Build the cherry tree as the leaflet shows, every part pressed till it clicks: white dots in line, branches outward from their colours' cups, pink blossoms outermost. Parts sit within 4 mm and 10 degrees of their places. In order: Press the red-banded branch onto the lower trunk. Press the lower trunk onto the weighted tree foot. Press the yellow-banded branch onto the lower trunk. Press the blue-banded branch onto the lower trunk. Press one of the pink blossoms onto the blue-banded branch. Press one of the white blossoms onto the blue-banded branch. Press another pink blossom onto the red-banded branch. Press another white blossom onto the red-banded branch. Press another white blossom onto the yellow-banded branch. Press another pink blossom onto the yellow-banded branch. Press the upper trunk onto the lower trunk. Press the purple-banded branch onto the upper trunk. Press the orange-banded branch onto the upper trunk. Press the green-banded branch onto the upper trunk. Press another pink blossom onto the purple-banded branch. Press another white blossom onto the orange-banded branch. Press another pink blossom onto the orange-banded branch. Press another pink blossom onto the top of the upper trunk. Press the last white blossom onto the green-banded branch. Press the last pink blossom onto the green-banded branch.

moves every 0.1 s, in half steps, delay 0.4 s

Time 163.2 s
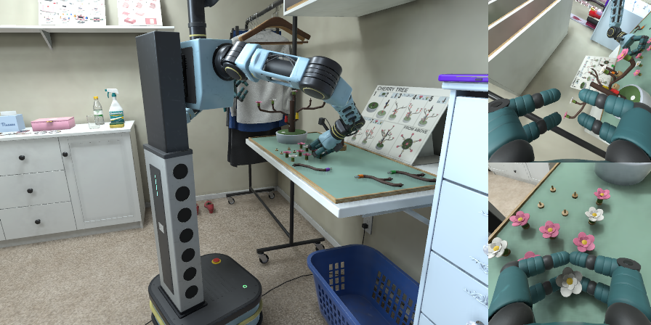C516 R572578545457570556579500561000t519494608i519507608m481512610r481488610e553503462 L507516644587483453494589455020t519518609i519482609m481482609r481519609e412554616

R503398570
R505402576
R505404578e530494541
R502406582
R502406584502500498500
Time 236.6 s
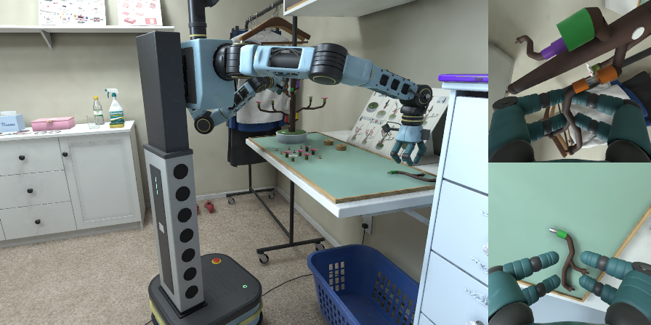C516 R631574484500600500578500563024t519480609i519520609m481520609r481480609e559495468 L553511634565501576464588529002t518508607i519490608m481489607r481513608e455554606

hold
Lt500492494i500519481m500518483
hold
L498498500500500498500
L496498502498500494500
L494498502499500488500
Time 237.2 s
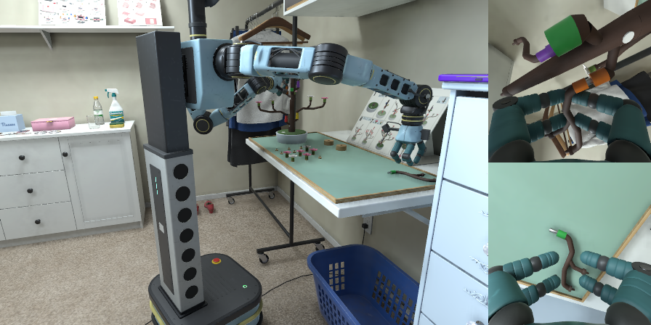C516 R631574484500600500578500563024t519480609i519520609m481520609r481480609e559495468 L552512634565501576464588530002t518508607i519490608m481489607r481513608e454554606

L494502502
L494506502
L496508500
L498506500
L498504500
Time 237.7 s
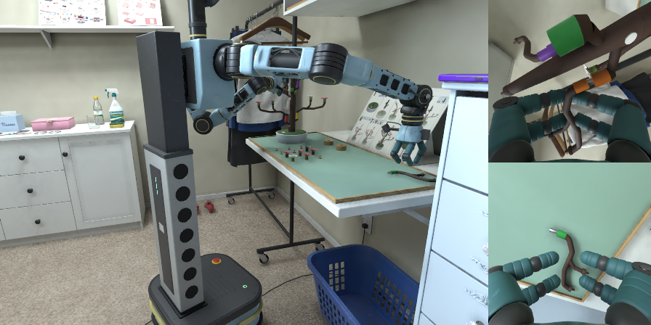C516 R631574484500600500578500563024t519480609i519520609m481520609r481480609e559495468 L552512634565498576468590529002t518509607i519490607m481489607r481513608e454555606

hold
hold
L498500502498498504500
L498502502498496506500
L498506502498496506500
